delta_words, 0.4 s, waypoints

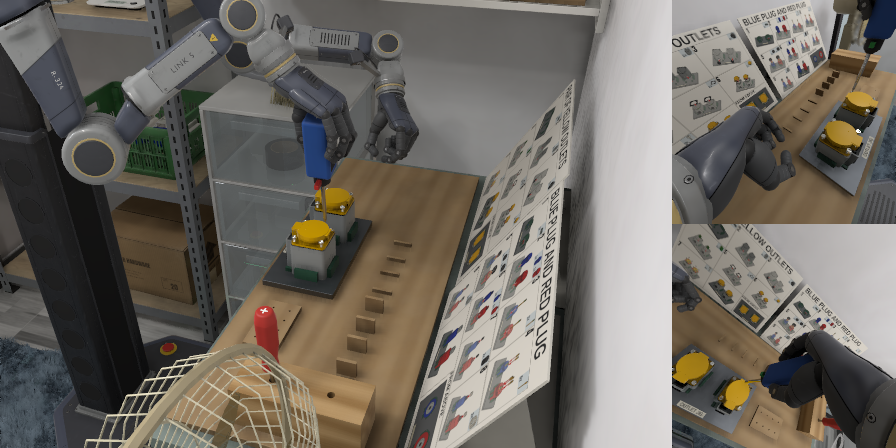R -27 463 918, -1 100 -2, 96 0 -26, 37, tips 17 21 124, 21 72 125, 4 72 125, -12 72 122, -28 68 109. L 78 600 1130, -39 87 -31, -62 0 79, 6, tips 18 -32 107, 18 -62 108, 6 -44 74, -10 -40 66, -22 -39 59. Base. Camera 743, -1 55 83, 100 1 0

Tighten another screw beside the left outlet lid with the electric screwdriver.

R left 1 down 7 near 6 cw 3 close 15t498521495i500489498m500494498r500498500l500500500 L right 0 close 1t500500500i500500500m500500500r500500500l500500500 B500500500
